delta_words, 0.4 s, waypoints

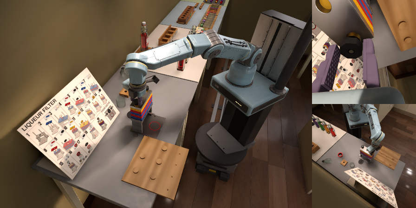R -67 629 669, 0 100 1, 77 1 -64, 35. Base. Camera 1689, 1 69 72, 100 -1 0

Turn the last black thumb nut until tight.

R right 3 up 1 away 14 ccw 49 B500500500
